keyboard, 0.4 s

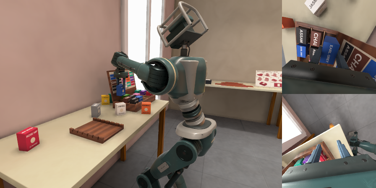R 213 253 1526, 0 100 1, 76 0 -65, 51. L -160 224 1264, -1 100 0, -90 -1 43, 43. Base. Camera 405, 0 22 98, 100 -2 0

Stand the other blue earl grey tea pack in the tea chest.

L> a1 f69 s2 j1 x1
